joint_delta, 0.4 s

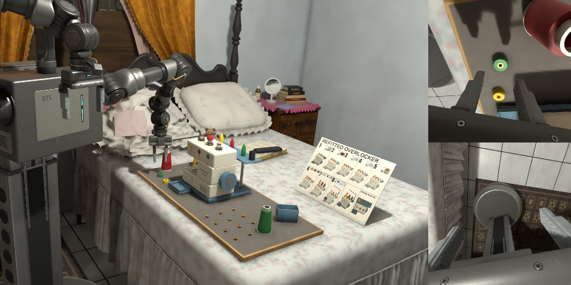R joints 161 14 -123 117 -44 56 -164, 371 -110 1223, 0 0 -100, 0 -100 0, 110. L joints 143 72 93 108 42 6 49, 31 634 787, 13 -12 -98, 67 75 0, 43. Torso joints 705. Base. Camera 1323 -886 1529, -51 80 -30, 83 56 7

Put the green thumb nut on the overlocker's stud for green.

R500499500500500500500500 L502531538479460484498500 B500500500
